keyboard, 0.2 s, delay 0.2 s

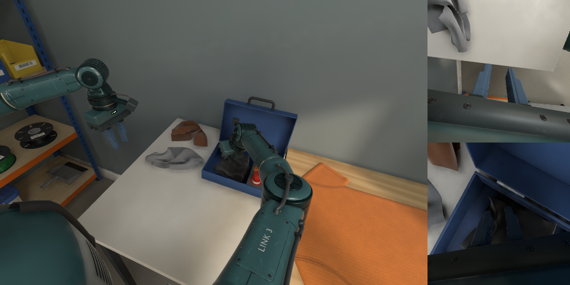R 87 579 617, -16 88 44, 93 -1 36, 22. L -270 420 493, 8 100 -3, -45 1 -89, 26. Base. Camera 605, 3 64 77, 100 -5 0

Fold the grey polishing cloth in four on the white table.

R> a1 r16 s5
